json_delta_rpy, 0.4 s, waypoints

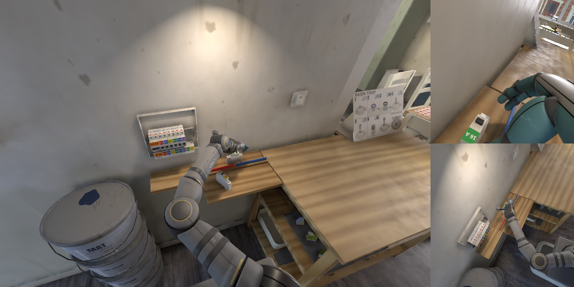R 628 -161 955, 46 -9 -88, 0 -99 10, 58, tips 12 4 105, 18 75 105, 4 74 105. Base. Head -17 38. Camera 22 134 1527, 75 -23 -62, -29 -96 0

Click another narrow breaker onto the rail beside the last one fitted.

{"arm": {"position": {"x": 19.3, "y": -2.9, "z": -36.9}, "rotation": {"roll": 0.6, "pitch": 0.4, "yaw": 0.0}, "grip": 0.70, "thumb": {"thumb_x": 1.0, "thumb_y": 0.0, "thumb_z": 0.0}, "index": {"index_x": -1.0, "index_y": -1.0, "index_z": 0.0}, "middle": {"middle_x": 0.0, "middle_y": -1.0, "middle_z": 0.0}}, "head": {"pan": 0.2, "tilt": 0.0}}
